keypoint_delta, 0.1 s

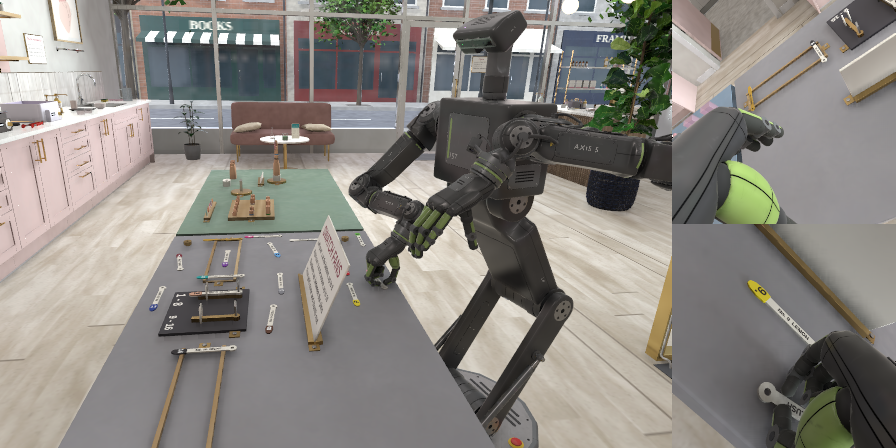R 135 566 1141, 0 100 -1, -94 -1 -33, 1, tips 17 34 106, 18 58 107, 7 44 67, -10 41 60, -21 40 54. L 203 300 777, 0 100 0, 98 0 22, 96, tips 15 12 123, 21 -106 124, 4 -106 125, -13 -107 122, -28 -104 102. Base. Camera 561, 1 32 95, 100 -2 0

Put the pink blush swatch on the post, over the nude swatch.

R500497501497500498505500501t500501499i500497499m500500500r500500500l501500501 B500500500
